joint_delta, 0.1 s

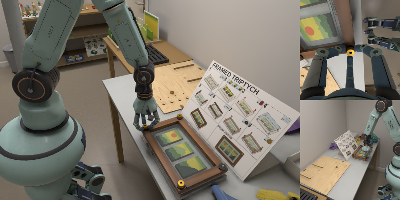R joints 20 19 132 7 21 -165, 313 -119 877, -1 0 -100, -76 65 0, 27, tips 0 -22 146, 19 11 146, -19 11 146. Torso joints 275. Base. Camera 63 -712 1478, 34 73 -59, 91 -42 -1

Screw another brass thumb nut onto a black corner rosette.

R500500500500500495500t500501500i500500500m500500500 B500500500
